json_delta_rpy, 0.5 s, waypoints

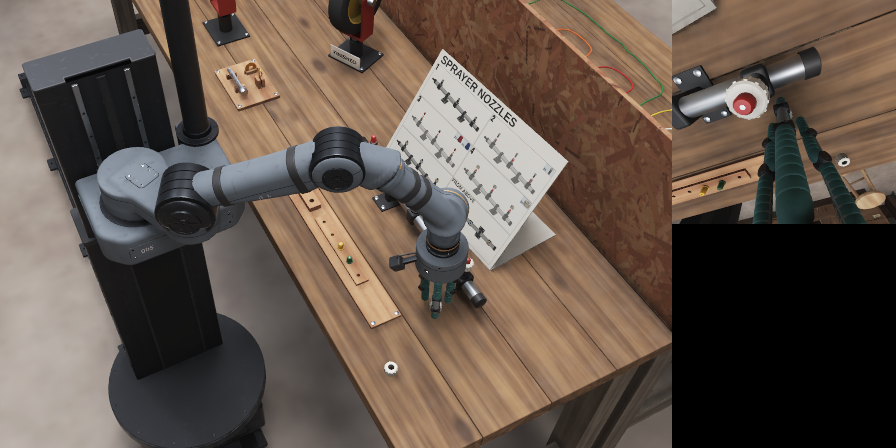R 425 484 28, 0 4 -100, 92 40 2, 40. Base. Camera 1163 -137 1426, -56 29 -77, 46 89 0

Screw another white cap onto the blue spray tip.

{"arm": {"position": {"x": 0.1, "y": 0.8, "z": -7.0}, "rotation": {"roll": 0.1, "pitch": -0.1, "yaw": 0.0}}}
